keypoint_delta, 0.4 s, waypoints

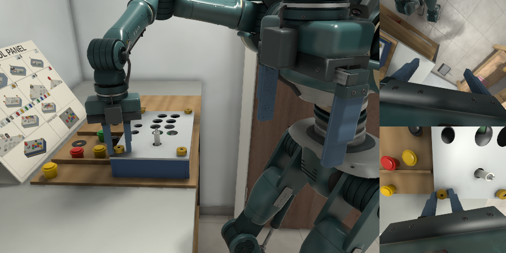R -164 319 579, 0 100 0, 98 0 18, 29. L 119 146 303, 0 100 0, 32 0 -95, 110. Base. Camera 401, -1 42 91, 100 1 0

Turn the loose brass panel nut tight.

R499500500508500483493500519 L500500500 B500500500
